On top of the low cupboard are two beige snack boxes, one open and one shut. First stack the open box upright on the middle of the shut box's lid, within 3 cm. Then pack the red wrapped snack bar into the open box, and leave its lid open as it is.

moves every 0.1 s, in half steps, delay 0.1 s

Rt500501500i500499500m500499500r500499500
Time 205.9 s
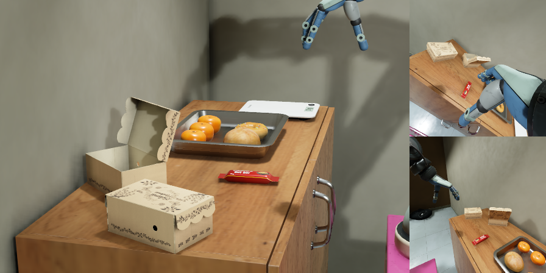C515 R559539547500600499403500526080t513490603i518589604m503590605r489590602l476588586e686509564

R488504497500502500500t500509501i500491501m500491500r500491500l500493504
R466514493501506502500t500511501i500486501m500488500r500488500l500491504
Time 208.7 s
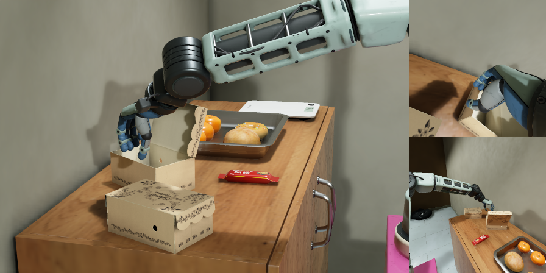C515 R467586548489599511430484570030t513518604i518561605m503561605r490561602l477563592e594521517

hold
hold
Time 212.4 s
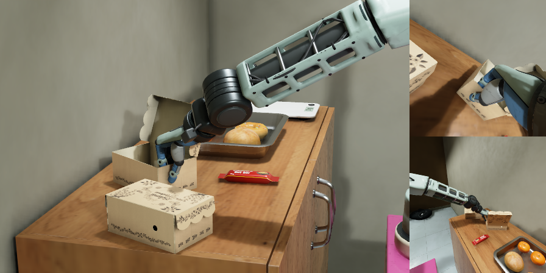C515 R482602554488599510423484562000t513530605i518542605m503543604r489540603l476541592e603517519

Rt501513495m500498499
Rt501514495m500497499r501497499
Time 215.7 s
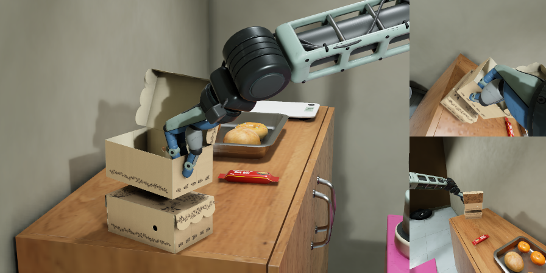C515 R491579497492599509415489552000t513531604i517541605m503541604r490539603l477540592e617520510

R501526497499494494500
R501528497
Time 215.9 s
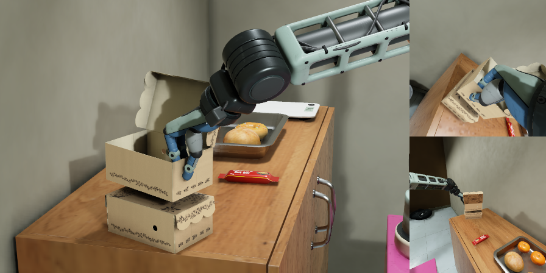C515 R491582496494599508414491550000t513531604i517542605m503541604r490539603l477540592e617521510

R500522500499498498500t501510497i500497499r500499499
R503512501t500503499i500499500m500499500
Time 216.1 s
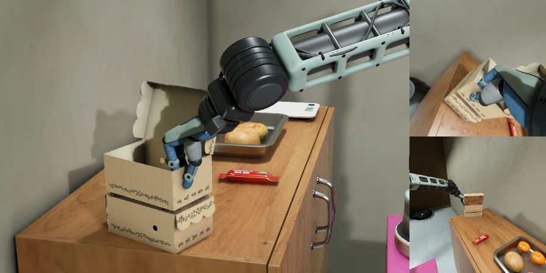C515 R491585496495600508414492550000t513531605i517542605m503541604r490539603l477540592e616521510

Rt500499500i500501500m500501500r500501500l500501500
Rt500498500i500502501m500502500r500502500l500503500
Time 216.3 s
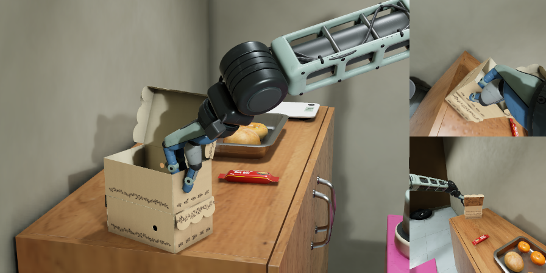C515 R491585496495600508414492550000t513531605i517543606m503541604r490540603l477540592e616521510

Rt500497500i500503501m500504500r500503500l500504500
Rt500496500i500504500m500505500r501505500l500505500
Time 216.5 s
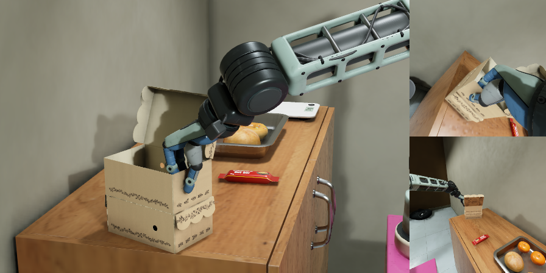C515 R491586496495600508414492550002t513529605i517544606m503543604r490541603l477543592e616521510

Rt500489500i499514500m500514501r500519501l499515500
Rt500488500i500515499r500515500l500518500
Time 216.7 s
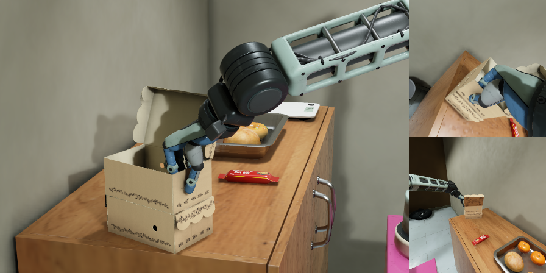C515 R491586496495600508414492550009t513526605i517547607m503548604r490547603l476547592e616521510

Rt500492500m500512501
Rm500507500r500507499l501508500
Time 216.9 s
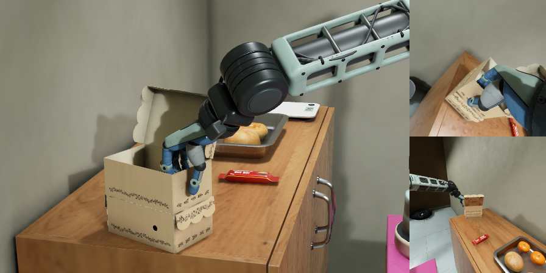C515 R491586496495600508414492550026t513518605i517558606m503557605r490557603l477560592e616521510

hold
hold
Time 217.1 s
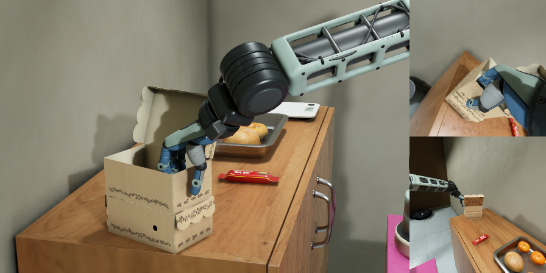C515 R491586496495600508414492550030t513518605i517560605m503560605r490560603l477562592e616521510

hold
hold
hold
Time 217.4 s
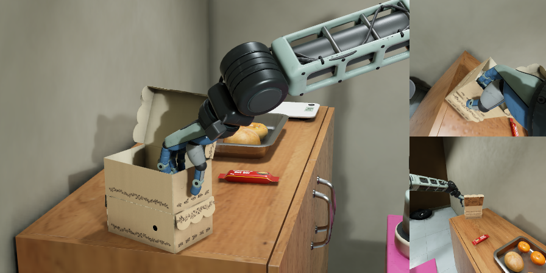C515 R491586496495600508414492550030t513517605i517561605m503561605r490561602l477563592e616521510

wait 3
R502498499
hold
hold
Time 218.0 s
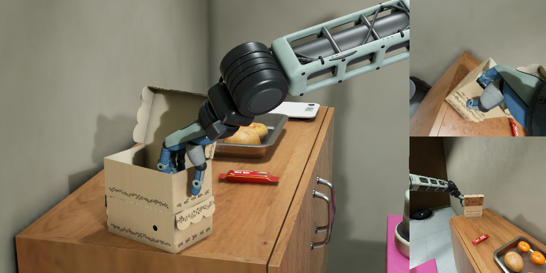C515 R491586496495600508414492550030t513517605i517561605m503561605r490561602l477563592e616521510

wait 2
Re511522476
Re518540455
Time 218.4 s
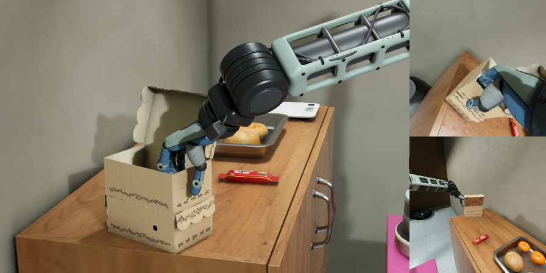C515 R491586496495600508414492550030t513517605i517561605m503561605r490561602l477563592e617523508

Re519548448
Re516550452
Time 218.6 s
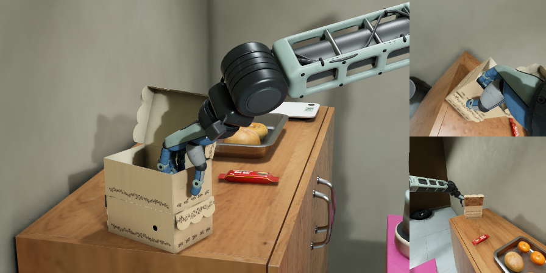C515 R491586496495600508414492550030t513517605i517561605m503561605r490561602l477563592e619528502

Re514554451
R503496501e511556454
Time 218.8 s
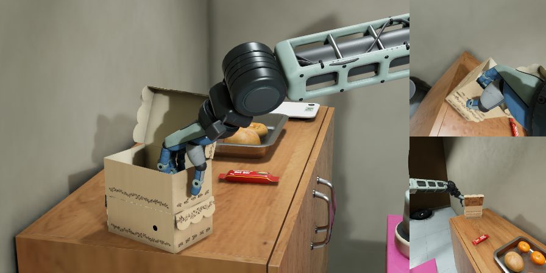C515 R491586496495600508414492550030t513517605i517561605m503561605r490561602l477563592e620534497

Re509558455
Re504562455
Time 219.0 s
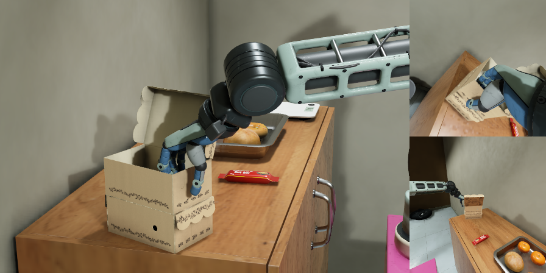C515 R491585496495600508414492550030t513517605i517561605m503561605r490561602l477563592e621540492

Re501566456
R503492501t500496500i500504500m500504500r500504500l500505500e498560464
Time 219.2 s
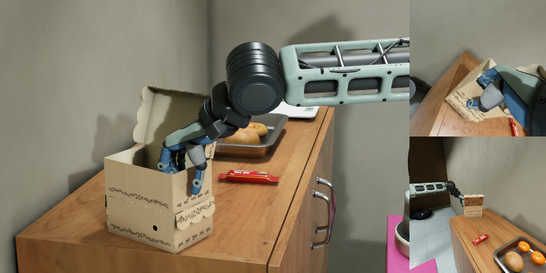C515 R491586496495600508414492550030t513517605i517561605m503561605r490561602l477563592e622547487

R503472501t500488500i500513500m500513500r500511500l500513499e495528483
R503446501500502500500t500488500r500512500l500510500e493496503
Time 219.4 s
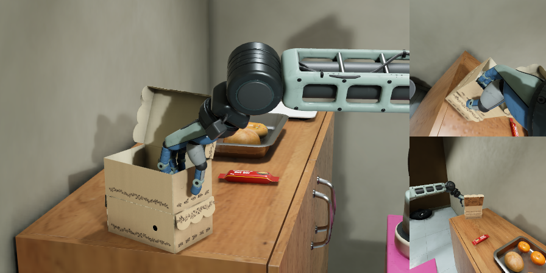C515 R491584496495600508413491549034t513516605i517563606m503563605r490563603l477565592e621551485

R505426502498510501500e489486509
R516418497498518501500
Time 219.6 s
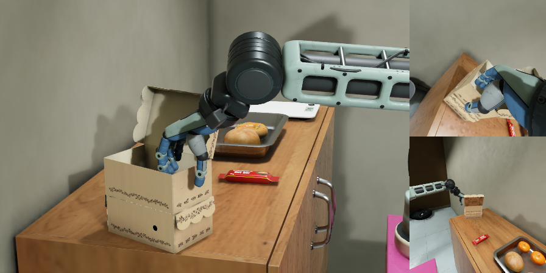C515 R491578496495600508414492551052t513507605i517572606m503572605r490572603l477574592e620550486

R544420490498522501500l500501500
R569432483498524501500
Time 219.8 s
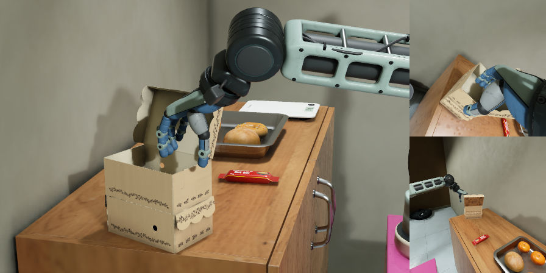C515 R494569495496600508418492557055t513505605i517573606m503573605r490574603l477574592e621549486

R583440480498526501500
R583450486497528499500e538510492
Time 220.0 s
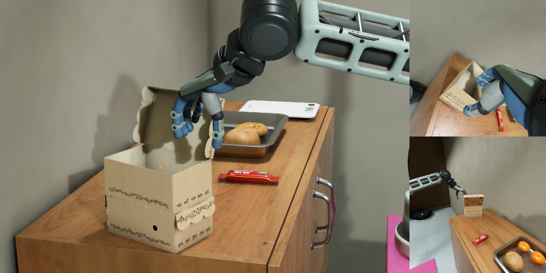C515 R502562493496600507424492565056t513505605i517573605m503574605r490574603l477575592e626549486

R577464506497532499500l500501500e524534481
R565478531498536501500e510552472
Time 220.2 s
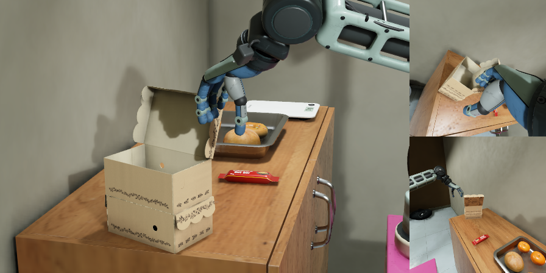C515 R511557492497600507431493572056t513505605i517573605m503574605r490574603l477575592e629552484

R552496560498536501500e501556471
R540512583497534499500e498540481
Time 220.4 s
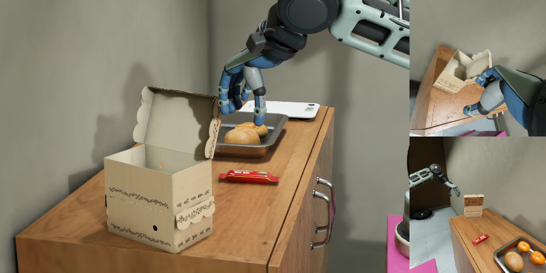C515 R517556496497600506442493581056t513505605i517573605m503574605r490574603l477576592e629558481

R528524595497530499500e498524490
R517530601497526499500e495516493
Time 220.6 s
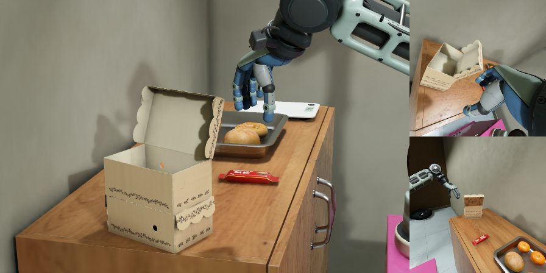C515 R521558505498600505452495588056t513505605i517573605m503574605r490574603l476576592e630561480

R512534604498524501500e487514495
R507536602498522501500e481512495
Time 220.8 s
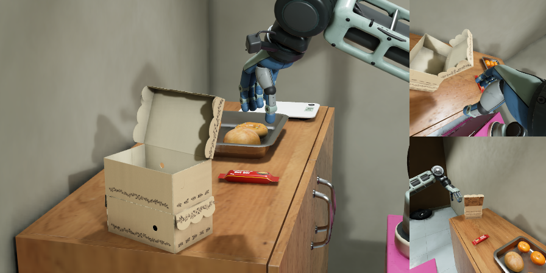C515 R522562517499600504461496592056t513505605i517573605m503574605r490574603l476576592e628562479

R502538601500520500500e474510496
R500538602500520500500e466508497
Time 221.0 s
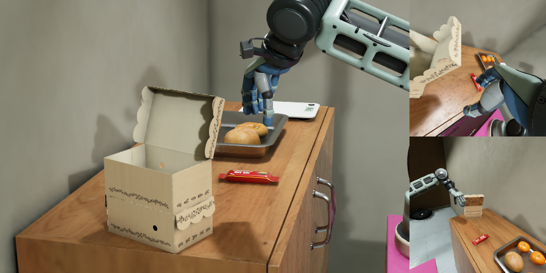C515 R522566527499600503468496595056t513505605i517573605m503574605r490574603l476576592e626563479

R500538602498522501500e471484508
R500538600498522501500e471470514
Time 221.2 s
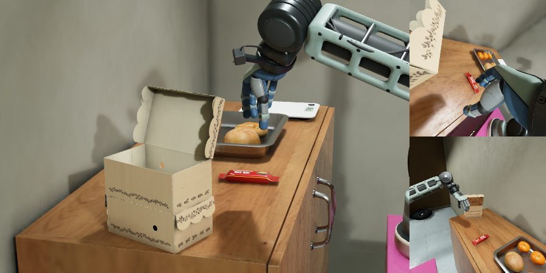C515 R522570538499600503476497597056t513505605i517573605m503574605r490574603l476576592e623562480

R498538601498522501500
R499540598500522500500
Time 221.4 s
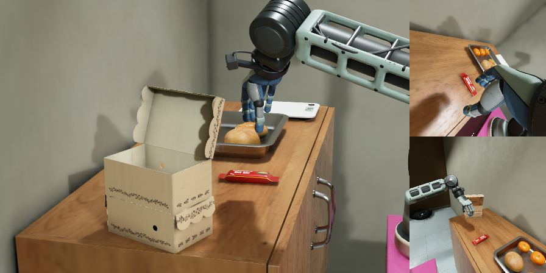C515 R522575549499600502484498599056t513505605i517573605m503574605r490574603l476576592e618559481

R500546596499524498500
R499552590498524501500
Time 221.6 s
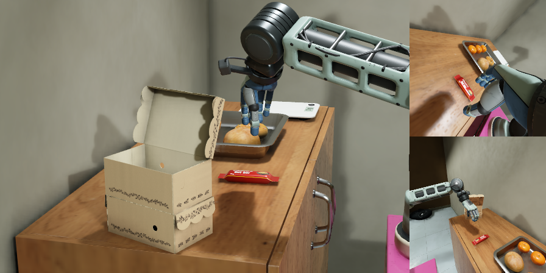C515 R522580560500600502493498600056t513505605i517573605m503574605r490574603l476576592e612560482

R499564579498524501500
R502568560498524501500e449514507
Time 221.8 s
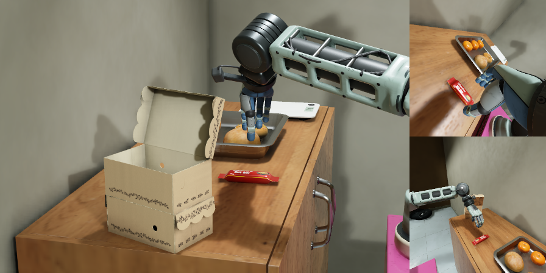C515 R521586569500600501502499600056t513505605i517573605m503574605r490574603l476576592e605561483

R502558534500520500500e473500507
R501542513500514500500e486502504
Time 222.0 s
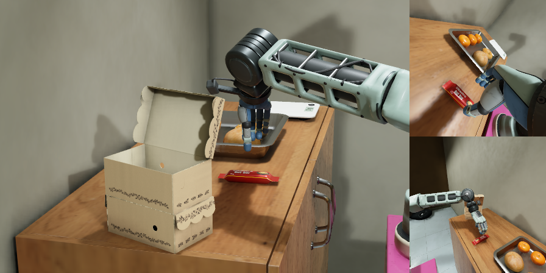C515 R521594575500600500511500599056t513505605i517573605m503574605r490574603l476576592e601561483

R501522502
R503506501500502500500
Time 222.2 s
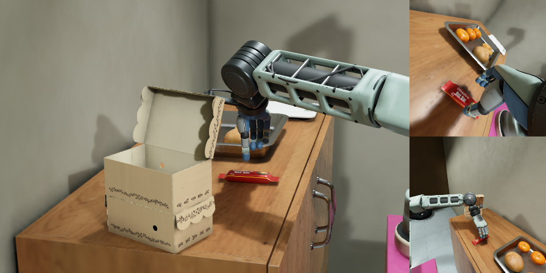C515 R521598576500600500515500599056t513505605i517573605m503574605r490574603l476576592e600562483

hold
hold
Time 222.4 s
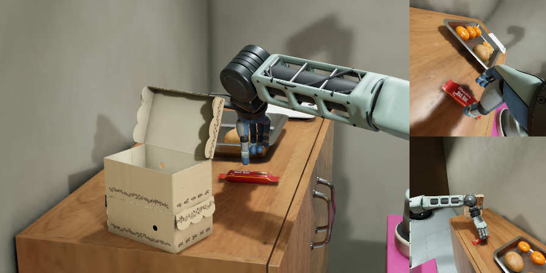C515 R521598576500600500516500599056t513505605i517573605m503574605r490574603l476576592e600562483

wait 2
R499498498
hold
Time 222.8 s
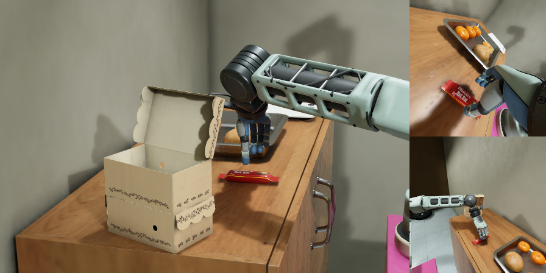C515 R521598575500600500515500599056t513505605i517573605m503574605r490574603l476576592e600562483

hold
R503500501m500499500l500499500
R503516501498498501500t500504500i500496500m500495500r500496500l500495500
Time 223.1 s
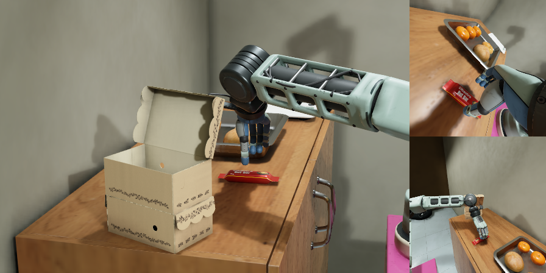C515 R521598575500600500515500599056t513505605i517573605m503574605r490574603l476576592e600562483

R503534503498496501500
R503540503500496500500t500504500i500496500r500496500
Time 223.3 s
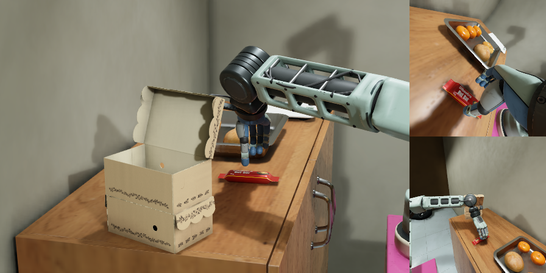C515 R521601575500600500514500599052t513506605i517572606m503571605r490572603l477572592e601563483

R501536502i500499500m500499500
R501528502t500507500i500497500m500498500e501506497
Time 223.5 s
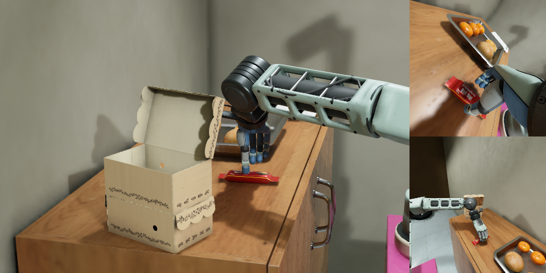C515 R521605576500600500513500599048t513509605i517569605m503569605r490570603l477571592e600564482

R503520503t500501500i500499500m500499500e503492503
R503510501t500506500i500496500m500498500e505490502
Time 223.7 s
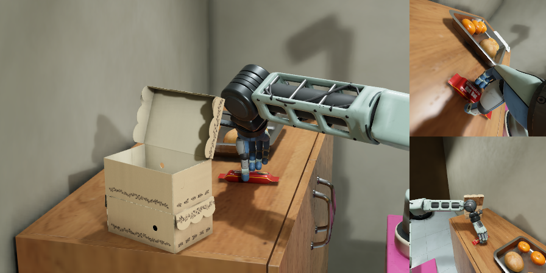C515 R521608576500600500513500599044t513512605i517568606m503568605r490570603l476571592e601564482

Rt500498500i500501500m500501500
hold
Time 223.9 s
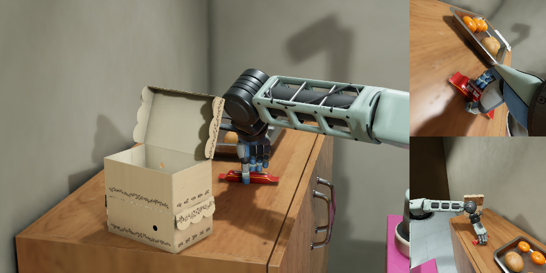C515 R521609576500600500513500599041t513513605i517567606m503567605r490570603l476571592e601563483

Rt500503500i500496500m500496500r500496500l500495500
Rr500495500l500494500
Rm500495500r500495500l500494500
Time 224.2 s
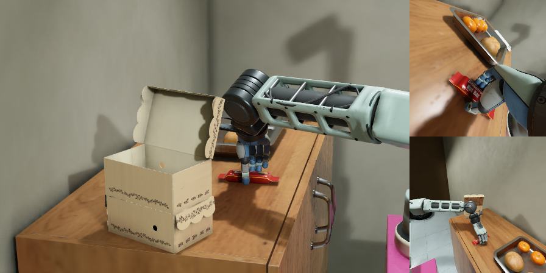C515 R521609576500600500513500599040t513513605i517566606m503566605r490568603l476568592e601563483

Rt500505500i501494500m500495500r500495500l500494500
Ri501494500m500495500r500494500l500494500
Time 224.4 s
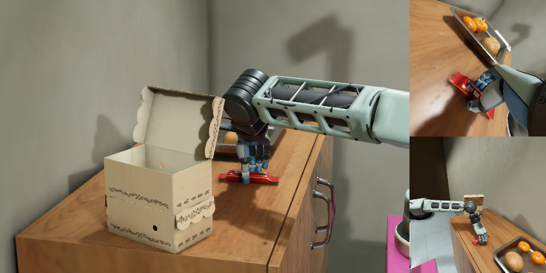C515 R521609576500600500513500599035t513516605i517563606m503563605r490565603l476564592e601563483

Rt500505500i500494500m500495500r500494500l501494500
Rt500500499i500500499m500495500r500494500l501495500
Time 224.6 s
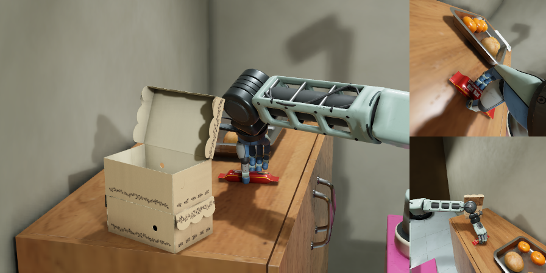C515 R521609576500600500513500599031t513517605i518560606m503560605r490561603l476560592e601563483

Rt500504499i500497499m501500500r500494500l500496500
Rt500509498i500495499m500500499
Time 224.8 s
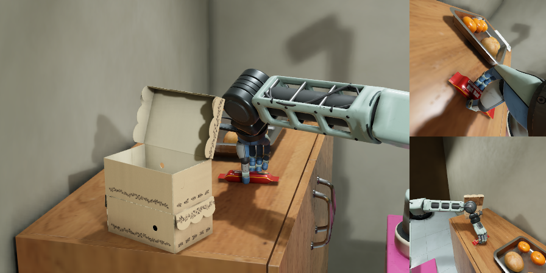C515 R521609576500600500513500599031t513516605i518560605m503559605r490558603l477557592e601563483

Rt501515497i500493499m500500499r500498499
Rt501515497i499493499m500498499r500497499
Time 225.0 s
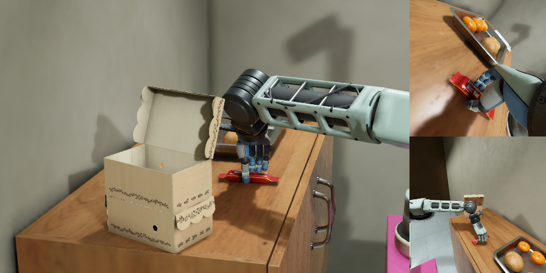C515 R521609576500600500513500599030t513516604i518559605m504559605r490557603l477556592e601563483

Rt500514497
Ri500492498r500497499
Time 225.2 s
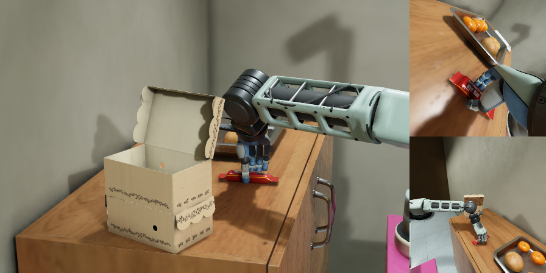C515 R521609576500600500513500599029t513518604i518560606m503559605r490557603l476556592e601563483

hold
hold
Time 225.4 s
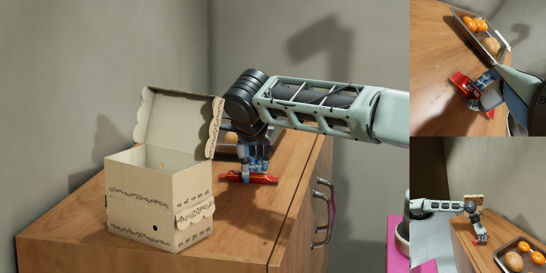C515 R521609576500600500513500599029t513518604i518560605m504559605r489557603l476556592e601563483

R502474499
R502446499
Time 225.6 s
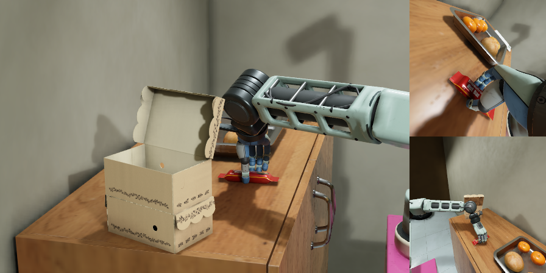C515 R521609576500600500513500599029t513518604i518560605m504559605r489557603l476556592e601562483

R498426496499502503500
R493416490498504505500
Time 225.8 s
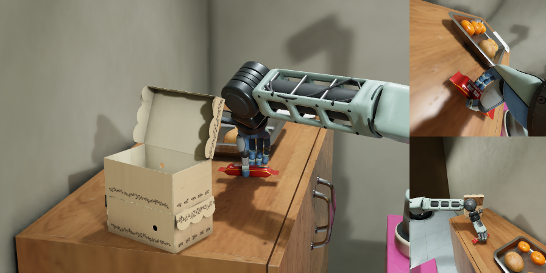C515 R521602575500600500513500599029t513518604i518560605m504559605r489557603l476556592e602559484

R483414475496504506500
R471412462496504506500
